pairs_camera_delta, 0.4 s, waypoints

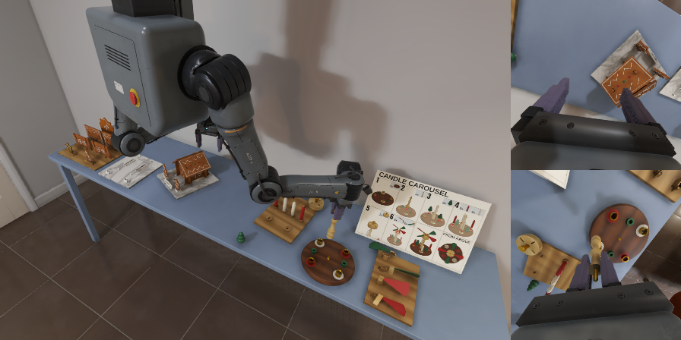R 314 171 1099, -4 80 60, 10 60 -80, 21. L -217 -113 1344, -4 81 59, -96 -20 21, 94. Base. Camera 1755, 4 -80 -59

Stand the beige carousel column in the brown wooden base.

R: position x=-14 y=+58 z=-54 rotation rx=+0.1 ry=-10.0 rz=-7.3 grip=-21 | L: position x=+0 y=+0 z=+0 rotation rx=+0.1 ry=+0.0 rz=+0.0 | base forward=+0 left=+0 turn_left=+0.0
